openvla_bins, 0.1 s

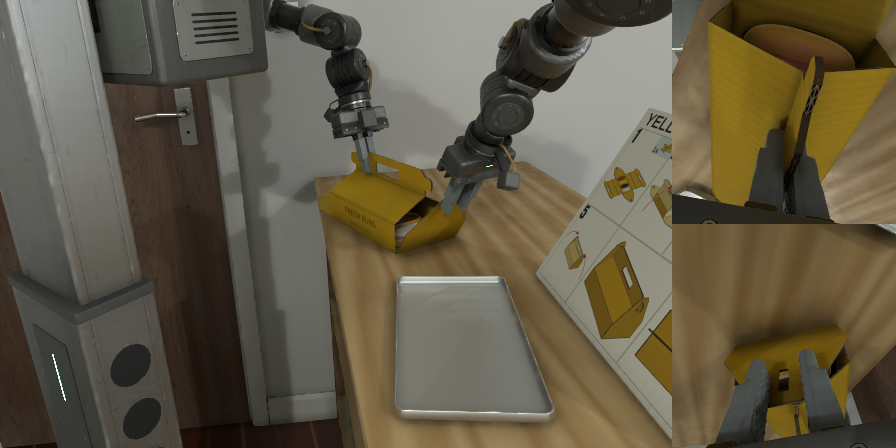R 202 -35 953, -19 67 72, -88 21 -43, 24. L 70 -119 1187, 22 97 4, 88 -22 43, 4. Base. Camera 422, -5 -93 -35

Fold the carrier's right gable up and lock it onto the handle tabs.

125 122 133 128 128 128 46 128 128 128 128 128 128 1 128 128 128
